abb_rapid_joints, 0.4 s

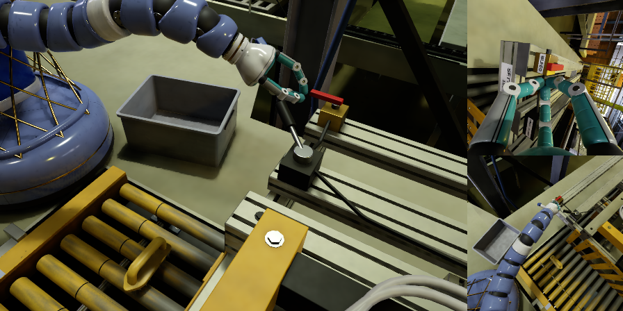R joints 1 11 -23 19 -31 -18 20, 942 163 527, 80 29 -53, 60 -31 74, 4, tips 0 -10 146, 9 5 147, -8 5 147. Torso joints 168. Camera 1135 -444 935, -36 63 -69, 86 52 2
MoveAbsJ [0.6,11.5,-22.9,18.6,-31.1,-18.4,20.0], vmax, fine, tool0;
g_MoveTo 3.7;
Set_thumb [0.0,-9.9,146.5];
Set_index [8.5,4.8,146.7];
Set_middle [-8.4,5.1,146.6];
Set_torso [167.5];

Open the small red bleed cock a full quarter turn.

MoveAbsJ [1.2,11.6,-22.8,18.4,-30.5,-18.2,20.0], vmax, fine, tool0;
g_MoveTo 3.5;
Set_thumb [0.0,-9.7,146.4];
Set_index [8.3,5.4,146.7];
Set_middle [-8.2,5.0,146.5];
